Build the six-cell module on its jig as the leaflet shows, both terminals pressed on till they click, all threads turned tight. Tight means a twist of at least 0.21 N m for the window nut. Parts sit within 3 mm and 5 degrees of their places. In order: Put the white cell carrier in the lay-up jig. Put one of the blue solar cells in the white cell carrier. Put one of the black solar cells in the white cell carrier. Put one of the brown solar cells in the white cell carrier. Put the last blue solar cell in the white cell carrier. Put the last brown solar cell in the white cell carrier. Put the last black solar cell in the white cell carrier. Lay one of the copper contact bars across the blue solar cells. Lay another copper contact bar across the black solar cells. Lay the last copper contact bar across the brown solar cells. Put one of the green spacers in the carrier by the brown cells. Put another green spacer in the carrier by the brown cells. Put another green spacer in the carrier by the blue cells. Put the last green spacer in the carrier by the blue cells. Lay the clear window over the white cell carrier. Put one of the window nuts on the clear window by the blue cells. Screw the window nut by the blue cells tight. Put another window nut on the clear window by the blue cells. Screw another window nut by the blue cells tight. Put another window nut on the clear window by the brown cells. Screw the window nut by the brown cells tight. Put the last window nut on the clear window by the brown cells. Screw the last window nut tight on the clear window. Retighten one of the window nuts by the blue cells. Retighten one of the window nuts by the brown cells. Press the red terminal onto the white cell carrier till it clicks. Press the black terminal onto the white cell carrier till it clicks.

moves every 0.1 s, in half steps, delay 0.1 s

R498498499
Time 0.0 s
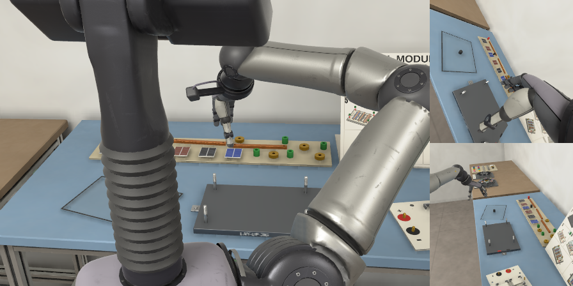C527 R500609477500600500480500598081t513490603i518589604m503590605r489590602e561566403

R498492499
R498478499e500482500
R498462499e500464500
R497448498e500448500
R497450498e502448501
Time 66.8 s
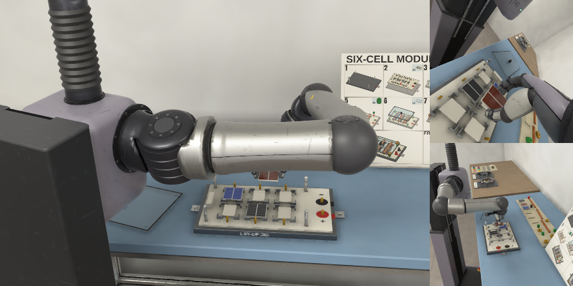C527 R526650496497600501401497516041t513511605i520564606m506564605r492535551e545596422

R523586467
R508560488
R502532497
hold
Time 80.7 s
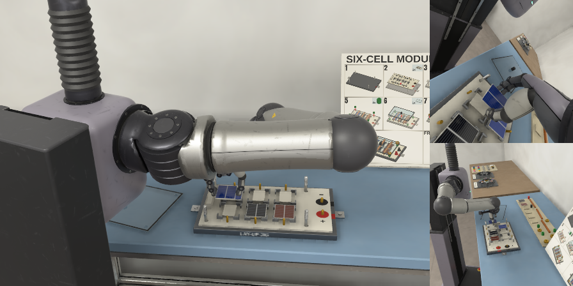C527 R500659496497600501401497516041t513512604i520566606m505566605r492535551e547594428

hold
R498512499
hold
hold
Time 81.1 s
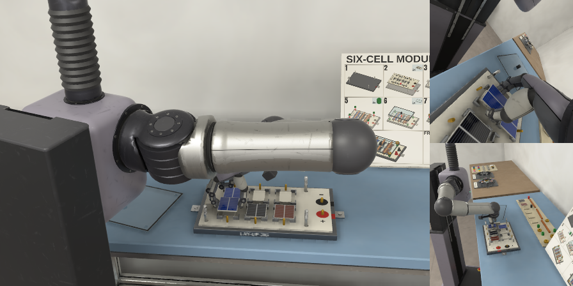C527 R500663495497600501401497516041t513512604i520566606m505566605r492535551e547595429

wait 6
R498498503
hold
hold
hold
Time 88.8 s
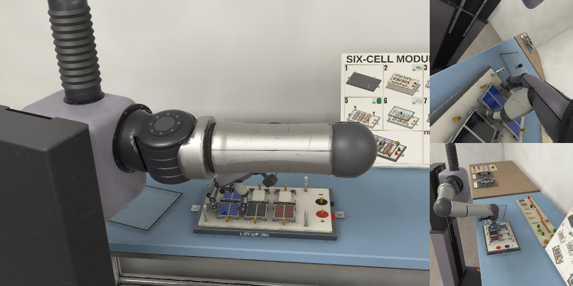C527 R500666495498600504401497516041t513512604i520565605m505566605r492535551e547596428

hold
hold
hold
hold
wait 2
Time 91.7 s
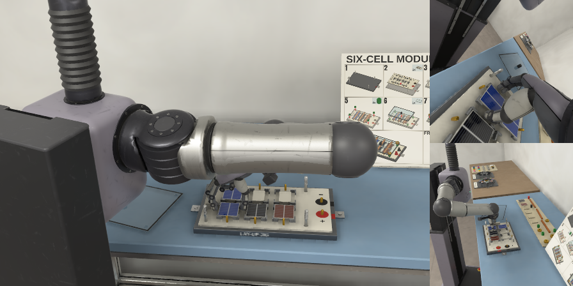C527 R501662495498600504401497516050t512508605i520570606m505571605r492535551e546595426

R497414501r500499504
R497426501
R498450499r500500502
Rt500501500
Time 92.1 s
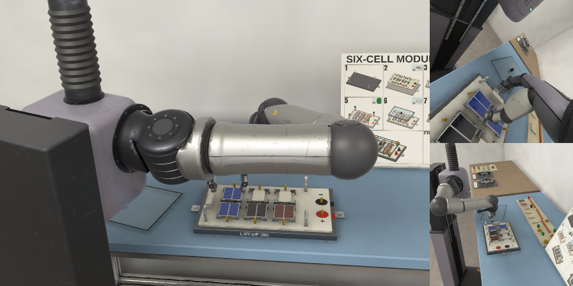C527 R500650495498600504401497516051t512508605i520570606m505571605r492534554e546593423

hold
R499496502
hold
hold
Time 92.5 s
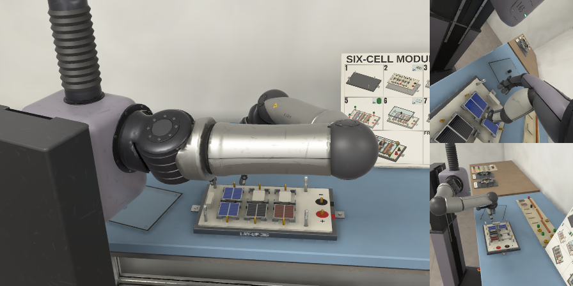C527 R500648495498600504401497516050t512508605i520570606m505571605r492534555e546593423

hold
B499500501
B492498507
B480494519
B465490532
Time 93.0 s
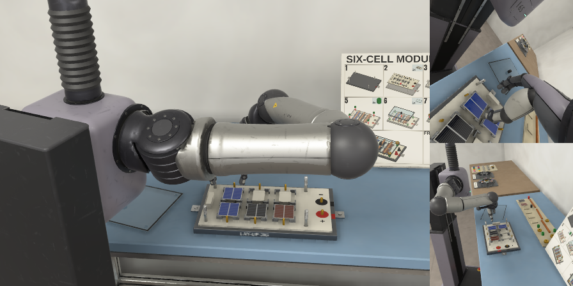C527 R500648495498600503401497515050t512508605i520570606m505571605r492534555e545593422

B452486543
B443484551
B440482555
B441482555
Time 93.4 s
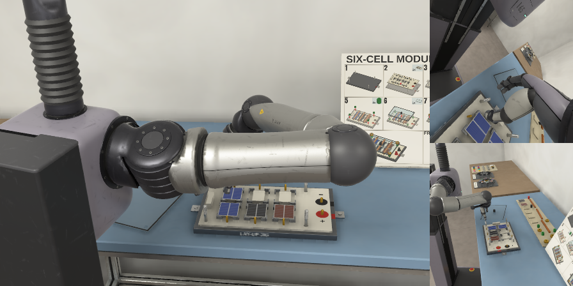C527 R488647481498600503400497502050t512508605i520570606m505571605r492534555e543593415

B446483550
B455487542
B468491530
B483495517
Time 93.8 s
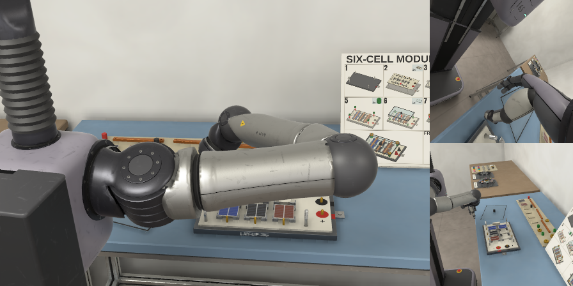C527 R479647466497600503401497489050t512508605i520570606m505571605r492534555e541593410

B496498509
B506499514
B512498527
B517496542
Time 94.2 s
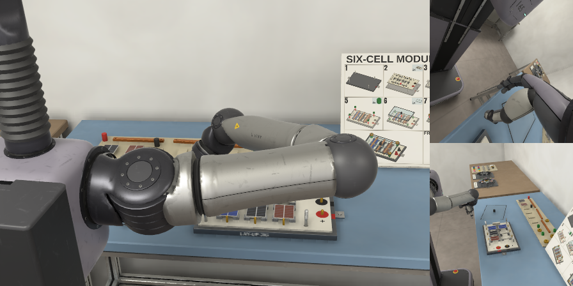C527 R477647468497600503401497484050t512508605i520570606m505571605r492534555e542593416

B521494555
B526494565
B529494573
B531494578
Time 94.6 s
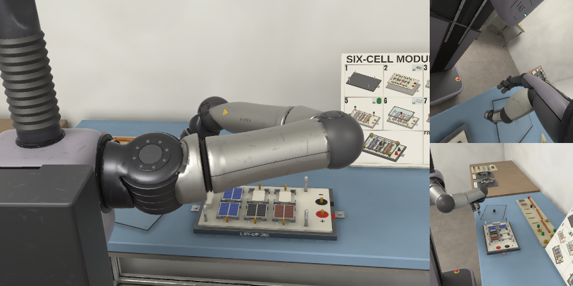C527 R469647483496600502405497469050t512508605i520570606m505571605r492534555e541593444

B531493580
B531493578
B529494574
B526494568
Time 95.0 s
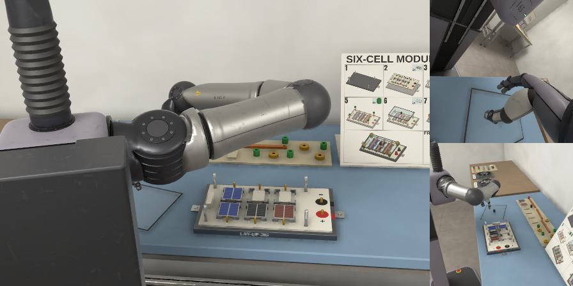C527 R454648502496600501414497448050t512508605i520570606m505571605r492534555e533593480

B522495558
B518496546
B513497533
B507498519
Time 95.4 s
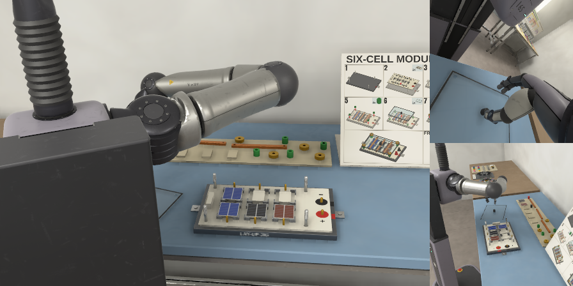C527 R441648513496600501423497436050t512508605i520570606m505571605r492534555e524593501

hold
hold
hold
hold
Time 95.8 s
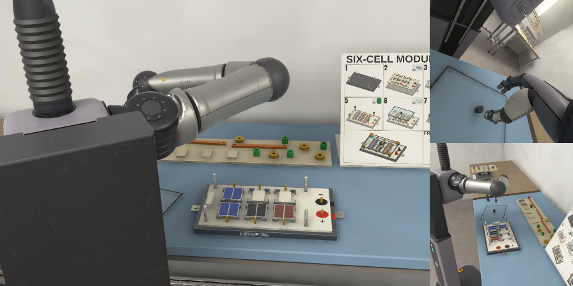C527 R439647514496600501425497434050t512508605i520570606m505571605r492534555e523593502

hold
R499500516500486500500
R497500532500468500500
R497500557500444500500
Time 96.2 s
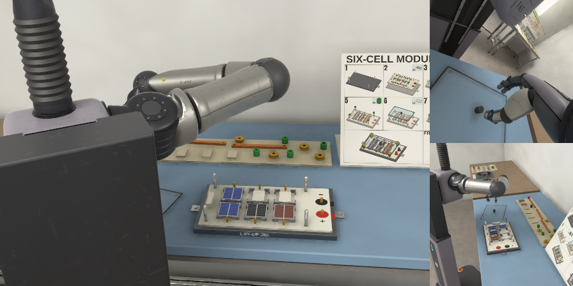C527 R439648514496600501427497432050t512508605i520570606m505571605r492534555e522592504

R495500577499424497500
R493498590499410497500
R492498599498402499500
R491496601498400499500
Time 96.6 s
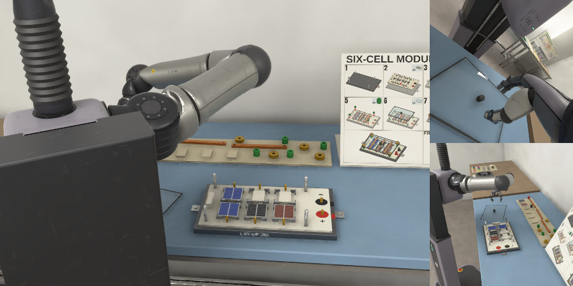C527 R439648528497600499465498406050t512508605i520570606m505571605r492534555e507587517

R493498602498398499500
R493498602501398498500
R493498602501396498500
R493498602501396498500e378492532
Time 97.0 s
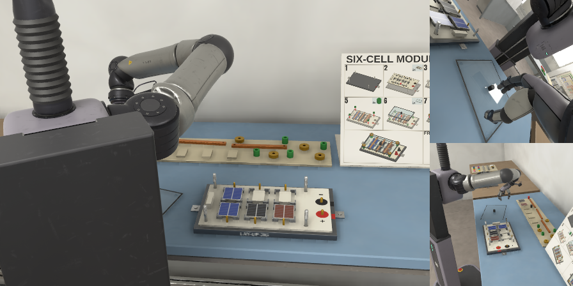C527 R438648543498600497512497401050t512508605i520570606m505571605r492534555e488585527

R495498601501396498500e379480521
R495498601502398497500e379470509
R497498603504398498500e388468500
R496496604504396498500e405482497
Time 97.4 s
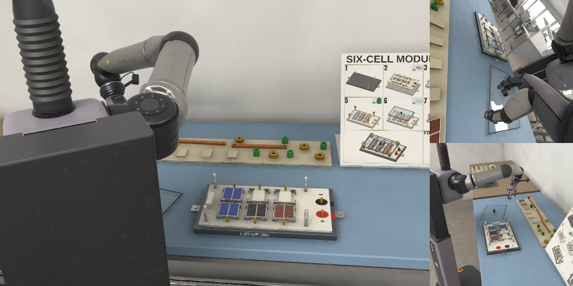C527 R438648558500600496562497422050t512508605i520570606m505571605r492534555e469582530

R499500604506398499500e426494498
R499520597504404498500
R499546582504416498500
R500566556504442498500
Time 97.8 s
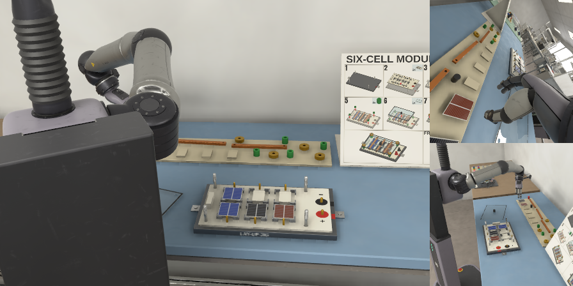C527 R437650576502600498595497469050t512508605i520570606m505571605r492534555e458583529

R500572532
R501556513
hold
hold
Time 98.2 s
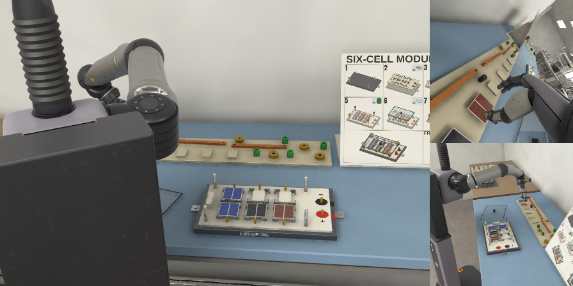C527 R437660580503600499598497483050t512508605i520570606m505571605r492534555e456589530

hold
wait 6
R499496497
hold
hold
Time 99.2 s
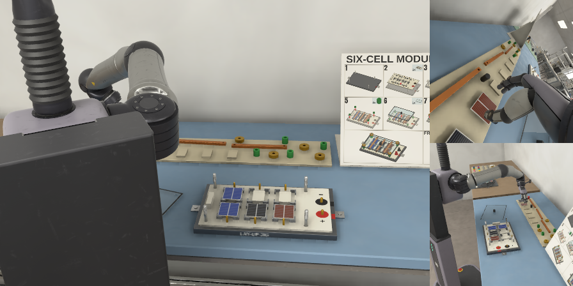C527 R437660580503600500598497483050t512508605i520570606m505571605r492534555e456589530

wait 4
R493508495500498500500
R487520494500496500500
R483534493
R485542494
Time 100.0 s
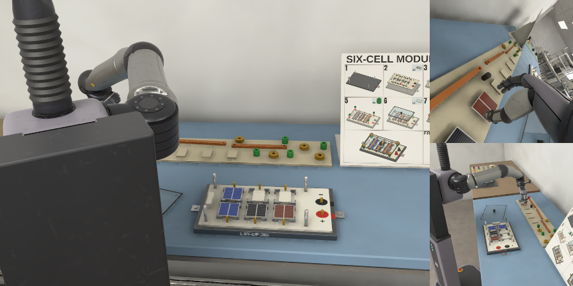C527 R436663580503600499599497484050t512508605i520570606m505571605r492534555e455590530

R489538495
R492530497
R497518498
hold
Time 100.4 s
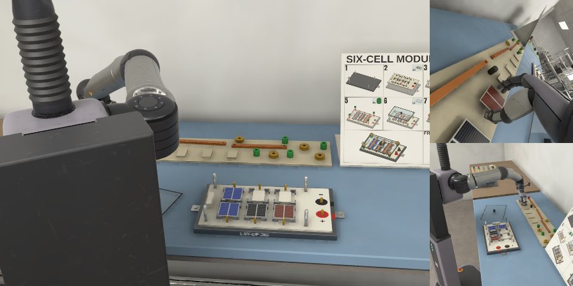C527 R435668579503600499599497484050t512508605i520570606m505571605r492534555e453594530

R499502497
hold
hold
Rt500505500i500496500m500495500
hold
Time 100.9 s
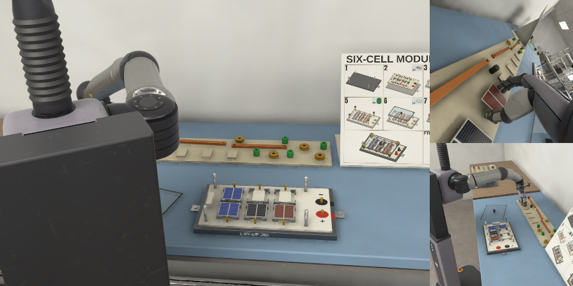C527 R435669579503600499599497484048t512509605i520569606m505570605r492534555e453594530

Ri500496500m500495500
Rt500504500i500494500m500495500
Rt500499500m500499500
Rt500502500i499499500m500499500
